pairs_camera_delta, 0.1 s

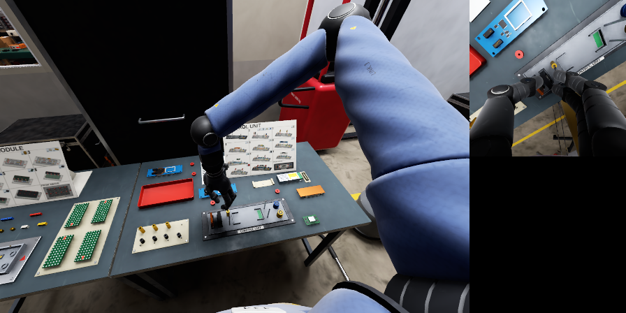R -59 192 738, 7 75 66, 88 27 -40, 17, tips 0 -20 176, 15 19 178, -15 19 178. Base. Head -12 43. Camera 779, 0 -73 -68

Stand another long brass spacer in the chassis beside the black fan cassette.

position x=-59 y=+5 z=-11 rotation rx=-0.1 ry=-1.4 rz=-1.5 grip=+1 thumb thumb_x=+0 thumb_y=-1 thumb_z=+0 index index_x=+0 index_y=+1 index_z=+0 middle middle_x=+0 middle_y=+1 middle_z=+0 | base forward=+0 left=+0 turn_left=+0.0 | head pan=-0.1 tilt=+0.0
